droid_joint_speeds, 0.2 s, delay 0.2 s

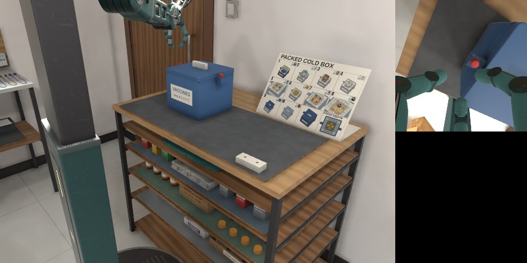R joints -42 68 46 33 -90 130, 504 458 1157, -1 0 -100, 15 -99 0, 45, tips 0 -31 152, 27 15 152, -27 16 153. Torso joints 775. Base. Camera -265 -881 1438, 50 75 -44, 83 -56 0

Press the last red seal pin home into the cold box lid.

done
